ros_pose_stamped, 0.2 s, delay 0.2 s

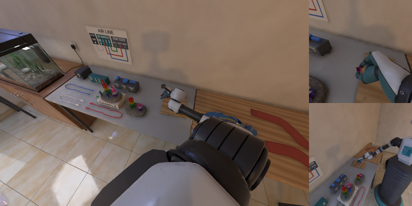R 439 -456 99, 44 29 -85, 56 -83 1, 2, tips 15 34 124, 16 58 125, 7 44 67, -10 41 60, -22 41 55. Base. Head -40 51. Camera 53 -55 705, 48 -40 -78, -64 -77 0
pose: {position: {x: 0.4390, y: -0.4556, z: 0.0987}, orientation: {x: -0.920, y: -0.281, z: -0.262, w: 0.077}}
gripper: {position: 0.0016}
thumb: {thumb_x: 0.0155, thumb_y: 0.0343, thumb_z: 0.1242}
index: {index_x: 0.0164, index_y: 0.0575, index_z: 0.1251}
middle: {middle_x: 0.0066, middle_y: 0.0442, middle_z: 0.0675}
ring: {ring_x: -0.0099, ring_y: 0.0410, ring_z: 0.0604}
little: {little_x: -0.0217, little_y: 0.0406, little_z: 0.0546}
base: {forward: 0.0000, left: 0.0000, turn_left: 0.000}
head: {pan: -0.691, tilt: 0.884}

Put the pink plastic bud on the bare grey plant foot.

pose: {position: {x: 0.4701, y: -0.3527, z: 0.1227}, orientation: {x: -0.893, y: -0.357, z: -0.255, w: 0.099}}
gripper: {position: 0.0000}
thumb: {thumb_x: 0.0152, thumb_y: 0.0380, thumb_z: 0.1232}
index: {index_x: 0.0167, index_y: 0.0527, index_z: 0.1234}
middle: {middle_x: 0.0066, middle_y: 0.0441, middle_z: 0.0673}
ring: {ring_x: -0.0100, ring_y: 0.0411, ring_z: 0.0602}
little: {little_x: -0.0213, little_y: 0.0406, little_z: 0.0544}
